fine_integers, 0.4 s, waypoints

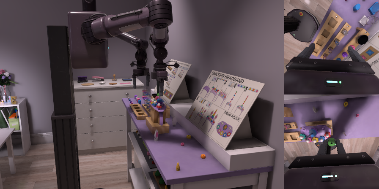R 396 -131 227, 0 0 -100, 2 -100 0, 29. L 383 305 183, 0 0 -100, 87 50 0, 110. Base. Camera 57 -1337 514, 19 95 -23, 98 -20 -1
39558,-13068,22667,31381,347,25,2881,38322,30517,18266,15674,27199,-44,11000,0,0,0

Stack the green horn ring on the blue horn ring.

40783,-5566,27719,31357,175,2,0,38312,30549,18267,15669,27185,-54,11000,-1,15,2
